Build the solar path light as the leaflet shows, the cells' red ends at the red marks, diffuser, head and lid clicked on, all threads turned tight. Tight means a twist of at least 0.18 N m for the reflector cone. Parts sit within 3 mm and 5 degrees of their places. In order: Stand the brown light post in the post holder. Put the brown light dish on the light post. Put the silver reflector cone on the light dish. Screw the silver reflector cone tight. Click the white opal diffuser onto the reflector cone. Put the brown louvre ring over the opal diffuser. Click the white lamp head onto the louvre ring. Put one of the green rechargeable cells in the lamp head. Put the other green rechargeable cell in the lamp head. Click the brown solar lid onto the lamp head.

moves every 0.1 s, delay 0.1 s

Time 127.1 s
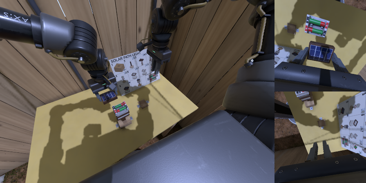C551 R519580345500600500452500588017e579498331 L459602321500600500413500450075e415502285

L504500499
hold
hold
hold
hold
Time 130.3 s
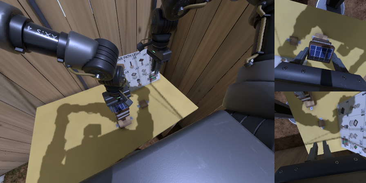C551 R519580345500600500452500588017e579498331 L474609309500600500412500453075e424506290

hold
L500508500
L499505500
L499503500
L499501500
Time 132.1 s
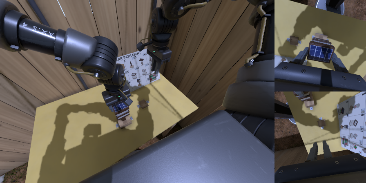C551 R519580345500600500452500588021e579498331 L474608309500600500412500453075e425504288

hold
L500501499
L500501499500500500516
hold
L499500500
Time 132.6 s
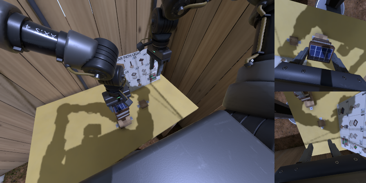C551 R519580345500600500452500588049e579498331 L474609309500600500412500453076e425505289

hold
hold
hold
hold
hold
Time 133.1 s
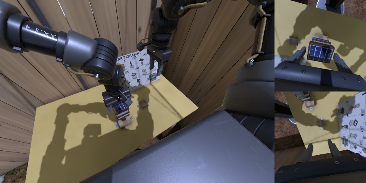C551 R519580345500600500452500588049e579498331 L474609309500600500412500453091e425505289

hold
L500497500
L500493499
L499485497
L497477493
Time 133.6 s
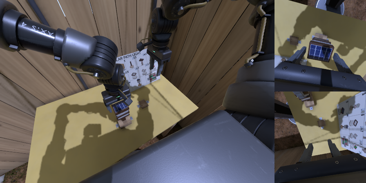C551 R519580345500600500452500588049e579498331 L474607309500600500412500453091e425504288

L494469486
L490466476
L484470465
L480477457500500500519e474476473
L479485455
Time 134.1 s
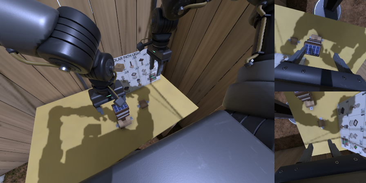C551 R519580345500600500452500588049e579498331 L468592297500600500412500453091e417493279

L482492459
L487498470
L492500481
L496500491
hold
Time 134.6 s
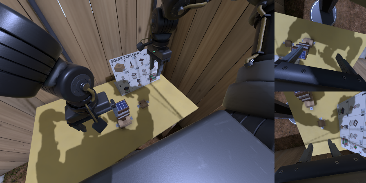C551 R519580345500600500452500588049e579498331 L461589281500600501412500453110e407487270

L500500499
hold
hold
hold
hold
hold
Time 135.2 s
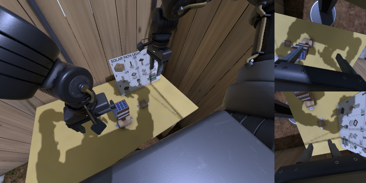C551 R519580345500600500452500588049e579498331 L461589281500600500412500453110e407487270

hold
hold
hold
hold
hold
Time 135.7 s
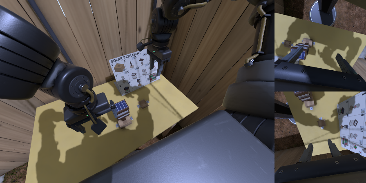C551 R519580345500600500452500588049e579498331 L461589281500600500412500453110e407487270

done
